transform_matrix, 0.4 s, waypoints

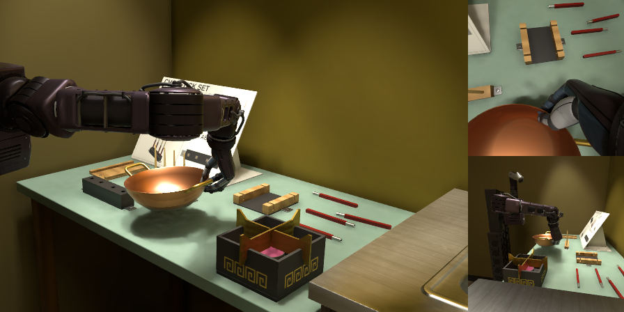R 371 -360 99, -13 68 -73, 45 -61 -65, 0, tips 12 34 104, 18 44 106, 3 47 105, -11 45 102, -23 39 92. Base. Camera -622 -954 502, 85 44 -28, 47 -88 2
matrix: 0.883 0.453 -0.126 0.371 0.410 -0.613 0.675 -0.360 0.228 -0.648 -0.727 0.099; gripper: 0.000; thumb: 0.012 0.034 0.104; index: 0.018 0.044 0.106; middle: 0.003 0.047 0.105; ring: -0.011 0.045 0.102; little: -0.023 0.039 0.092
base: 0.000 0.000 0.000

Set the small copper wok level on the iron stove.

matrix: 0.949 0.315 0.009 0.345 0.219 -0.681 0.699 -0.397 0.226 -0.662 -0.715 0.139; thumb: 0.019 0.062 0.089; index: 0.016 0.022 0.096; middle: 0.004 0.039 0.101; ring: -0.010 0.041 0.101; little: -0.023 0.040 0.092
